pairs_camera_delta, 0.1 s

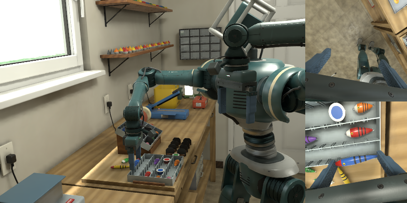R -71 251 1292, 4 97 22, -20 23 -95, 91. L 225 33 848, 5 97 22, -39 -18 90, 110. Base. Camera 603, -5 -97 -22

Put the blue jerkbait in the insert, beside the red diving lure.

R: position x=+9 y=+8 z=+2 rotation rx=+0.2 ry=+4.4 rz=+1.0 grip=-10 | L: position x=+0 y=+0 z=+0 | base forward=+0 left=+0 turn_left=+0.0
